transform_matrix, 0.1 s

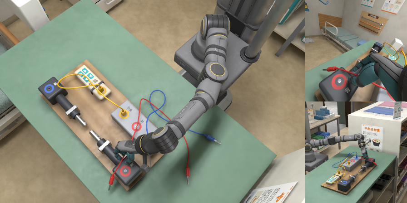R 689 116 104, 42 11 -90, 25 -97 -1, 10, tips 12 23 104, 13 55 105, 5 37 62. Base. Camera 739 295 996, -29 -27 -92, -70 71 1
matrix: 0.874 0.248 0.417 0.689 0.222 -0.969 0.112 0.116 0.432 -0.005 -0.902 0.104; gripper: 0.010; thumb: 0.012 0.023 0.104; index: 0.013 0.055 0.105; middle: 0.005 0.037 0.062
base: 0.000 0.000 0.000

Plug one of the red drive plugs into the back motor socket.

matrix: 0.874 0.248 0.417 0.689 0.221 -0.969 0.112 0.116 0.432 -0.005 -0.902 0.100; index: 0.013 0.056 0.105
